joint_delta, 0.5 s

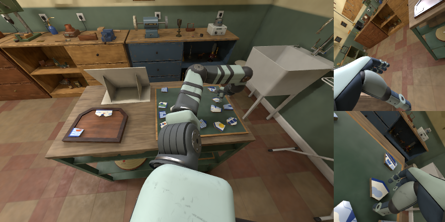R joints 147 82 -141 79 -80 29 12, -125 -699 41, 1 1 -100, 8 -100 -1, 39, tips 12 4 105, 13 75 105, 6 37 62, -8 34 55. L joints 169 71 47 99 80 -29 -88, 423 376 275, 1 0 -100, -87 50 -1, 81, tips 13 10 103, 18 -89 104, 3 -90 105, -11 -90 102. Torso joints 679. Base. Head -75 50. Camera 71 -74 568, 17 -62 -77, -96 -26 0

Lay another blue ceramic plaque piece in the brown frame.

R504479532514539484492501t500500500i500499500m500500500r500499499 B500500500
